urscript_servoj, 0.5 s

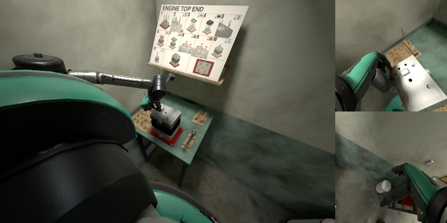R joints 18 73 28 112 78 -103 14, 378 -440 493, 0 0 -100, 100 0 0, 96, tips 15 -12 123, 21 106 124, 4 106 125, -13 107 122, -28 104 102. L joints 37 89 -54 130 54 -96 143, 333 403 213, 15 -11 -98, 12 -98 13, 5, tips 18 -32 107, 19 -59 108, 6 -44 65, -10 -42 58, -21 -41 52. Torso joints 406. Base. Head 43 45. Camera 64 55 641, 51 48 -71, 68 -73 -1
servoj([0.3061, 1.2723, 0.4948, 1.9622, 1.3562, -1.7943, 0.2438]) # right
rq_move(0) # right
set_thumb([0.015, -0.012, 0.123]) # right
set_index([0.021, 0.106, 0.124]) # right
set_middle([0.004, 0.106, 0.125]) # right
set_ring([-0.013, 0.107, 0.122]) # right
set_little([-0.028, 0.104, 0.102]) # right
servoj([0.6534, 1.5492, -0.9374, 2.2640, 0.9484, -1.6806, 2.5032]) # left
rq_move(242) # left
set_thumb([0.018, -0.032, 0.107]) # left
set_index([0.019, -0.059, 0.108]) # left
set_middle([0.006, -0.044, 0.065]) # left
set_ring([-0.010, -0.042, 0.058]) # left
set_little([-0.021, -0.041, 0.052]) # left
set_torso([0.406])
set_base([0.000, 0.000, 0.0000])
set_head([0.7509, 0.7844])

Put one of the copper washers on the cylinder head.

servoj([0.6386, 1.5117, -0.9485, 2.2532, 0.9280, -1.6844, 2.5328]) # left
rq_move(255) # left
set_thumb([0.018, -0.034, 0.105]) # left
set_index([0.019, -0.055, 0.106]) # left
set_ring([-0.010, -0.042, 0.057]) # left
